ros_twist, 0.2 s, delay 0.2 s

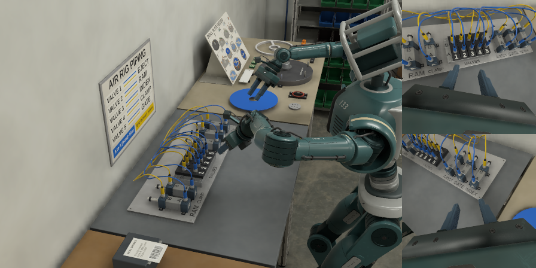R 494 -342 169, 47 45 -76, 69 -72 0, 45. L 508 100 171, 58 -28 -77, -43 -90 0, 45. Base. Camera 146 1530 1129, 26 -81 -52, -96 -29 -2

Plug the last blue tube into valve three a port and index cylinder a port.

right_twist: {linear: {x: -0.022, y: -0.010, z: 0.006}, angular: {x: 0.00, y: -0.01, z: 0.03}}
right_gripper: {position: 0.045}
left_twist: {linear: {x: -0.021, y: 0.015, z: 0.008}, angular: {x: -0.04, y: 0.00, z: 0.00}}
left_gripper: {position: 0.045}
cmd_vel: {linear: {x: 0.000, y: 0.000}, angular: {z: 0.00}}
